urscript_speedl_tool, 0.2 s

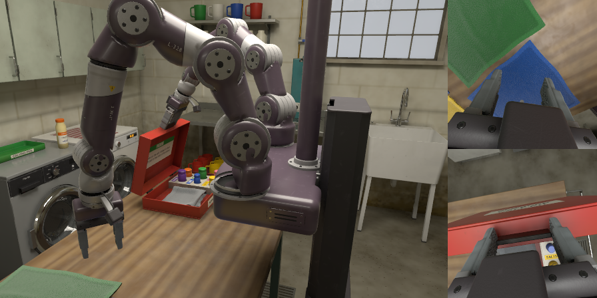R -229 297 1344, -46 87 16, 33 0 95, 80. L -270 425 639, -6 99 12, 87 -1 50, 62. Base. Camera 623, 0 29 96, 100 -1 0

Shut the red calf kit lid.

speedl(in_tool([-0.240, -0.002, -0.049, 0.02, -0.34, -0.01]), a=5) # right
rq_move(55) # right
speedl(in_tool([0.000, -0.002, 0.001, 0.00, 0.00, 0.00]), a=5) # left
rq_move(87) # left
set_base([0.000, 0.000, 0.00])
